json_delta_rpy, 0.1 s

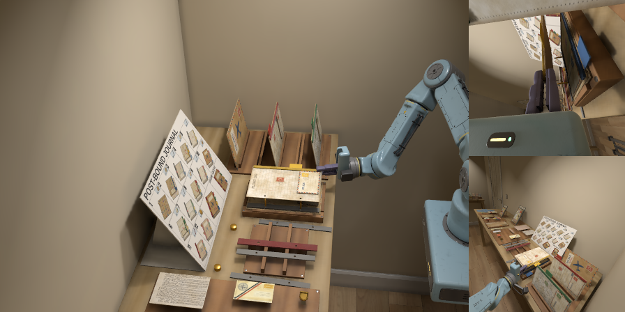R 495 -192 72, 97 26 -1, 0 -4 -100, 5. Base. Camera 455 1249 1240, 17 -78 -61, -98 -17 -5

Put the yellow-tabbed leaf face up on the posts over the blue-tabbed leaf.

{"arm": {"position": {"x": 0.0, "y": 0.0, "z": -3.2}, "rotation": {"roll": -0.3, "pitch": -0.3, "yaw": 0.5}, "grip": 0.00}}
